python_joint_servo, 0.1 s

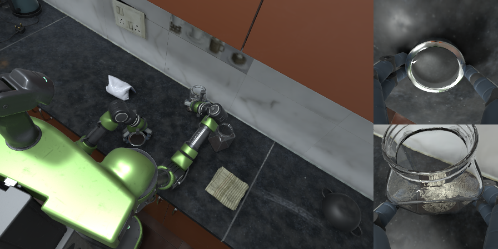R joints 16 29 87 -120 98 -126, 738 -244 919, 72 26 -64, 34 -94 1, 85, tips 0 -51 145, 12 52 146, -12 52 147. L joints -35 10 123 15 -95 163, 427 -57 869, 0 0 -100, 52 -85 0, 80, tips 0 49 145, 12 -47 147, -12 -48 147. Torso joints 511. Camera -123 -361 1942, 56 9 -82, 37 -92 15
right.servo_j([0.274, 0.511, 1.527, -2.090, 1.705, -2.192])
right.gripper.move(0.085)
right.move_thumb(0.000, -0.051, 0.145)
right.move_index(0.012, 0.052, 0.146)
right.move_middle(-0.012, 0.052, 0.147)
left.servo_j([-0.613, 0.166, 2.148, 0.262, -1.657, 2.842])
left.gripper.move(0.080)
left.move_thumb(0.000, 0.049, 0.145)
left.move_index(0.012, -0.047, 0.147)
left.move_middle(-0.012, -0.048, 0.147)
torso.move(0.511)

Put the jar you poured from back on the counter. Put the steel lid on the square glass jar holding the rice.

right.servo_j([0.276, 0.514, 1.530, -2.087, 1.709, -2.187])
right.gripper.move(0.070)
right.move_thumb(0.000, -0.014, 0.138)
right.move_index(0.012, 0.021, 0.144)
right.move_middle(-0.012, 0.021, 0.144)
left.servo_j([-0.611, 0.170, 2.152, 0.263, -1.664, 2.843])
left.gripper.move(0.065)
left.move_thumb(0.000, 0.047, 0.146)
left.move_index(0.012, -0.044, 0.147)
left.move_middle(-0.012, -0.047, 0.147)
